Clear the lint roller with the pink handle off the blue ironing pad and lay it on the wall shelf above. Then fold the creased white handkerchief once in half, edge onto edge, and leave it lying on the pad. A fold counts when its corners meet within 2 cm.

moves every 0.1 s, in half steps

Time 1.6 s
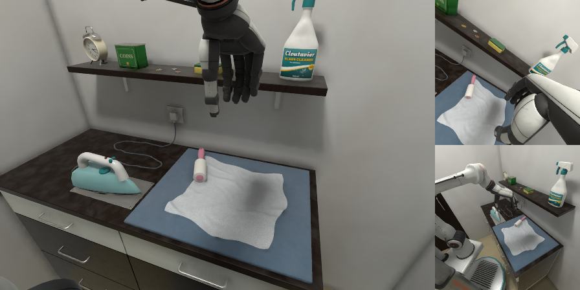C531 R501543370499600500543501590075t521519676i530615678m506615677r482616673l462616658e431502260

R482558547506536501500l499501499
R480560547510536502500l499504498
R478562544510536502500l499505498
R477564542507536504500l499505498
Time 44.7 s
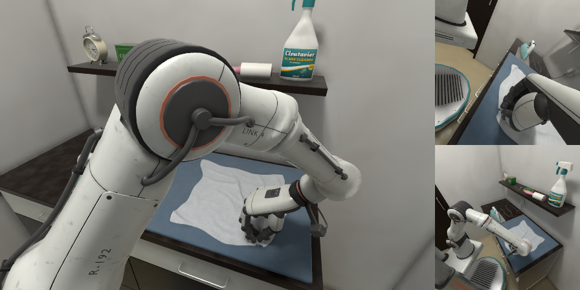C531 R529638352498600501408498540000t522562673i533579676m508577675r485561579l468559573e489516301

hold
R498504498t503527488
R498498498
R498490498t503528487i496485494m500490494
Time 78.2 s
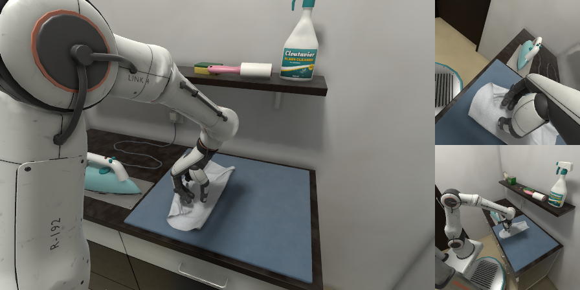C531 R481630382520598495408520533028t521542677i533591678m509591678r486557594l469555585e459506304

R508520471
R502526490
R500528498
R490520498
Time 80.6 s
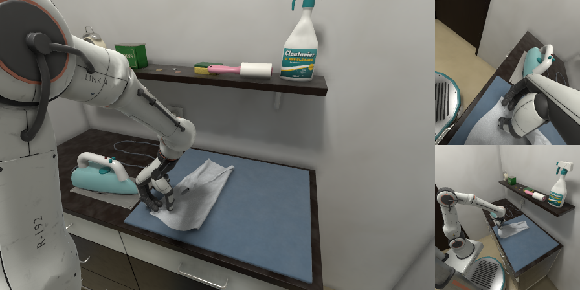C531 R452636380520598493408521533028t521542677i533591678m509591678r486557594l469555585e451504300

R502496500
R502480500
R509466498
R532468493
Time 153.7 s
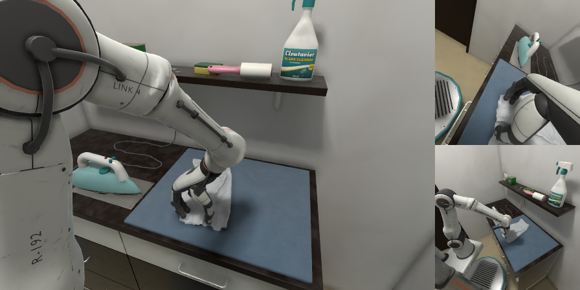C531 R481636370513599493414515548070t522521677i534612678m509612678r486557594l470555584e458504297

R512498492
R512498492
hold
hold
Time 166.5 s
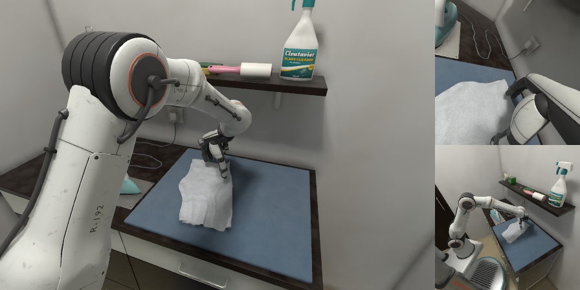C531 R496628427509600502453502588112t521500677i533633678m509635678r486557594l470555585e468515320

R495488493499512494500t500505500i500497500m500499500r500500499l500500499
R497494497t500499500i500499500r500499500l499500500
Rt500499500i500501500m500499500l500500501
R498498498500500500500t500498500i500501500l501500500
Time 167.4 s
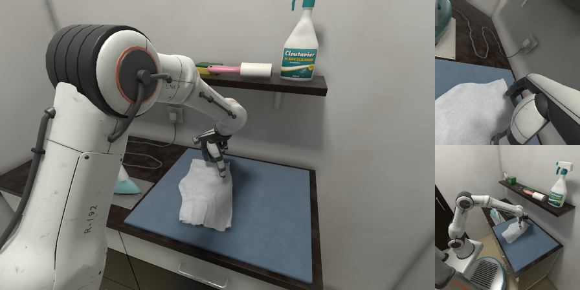C531 R496627427511599501457504590110t521501677i533632678m509632678r486557594l470555585e466513318

done
